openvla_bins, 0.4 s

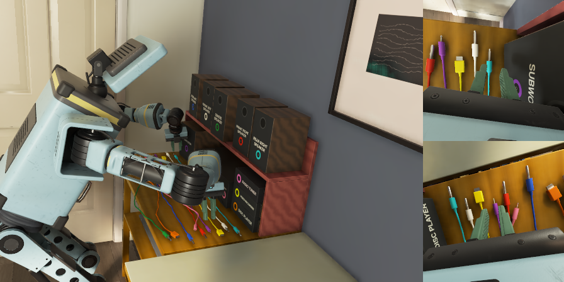R -8 274 1410, 5 100 0, -92 5 -39, 20. L -182 37 2023, -3 75 67, 98 -13 18, 26. Base. Camera 1537, 9 -94 -33

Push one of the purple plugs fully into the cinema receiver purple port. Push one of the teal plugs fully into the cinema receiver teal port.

125 134 131 128 128 128 39 127 135 130 129 134 131 60 128 128 128
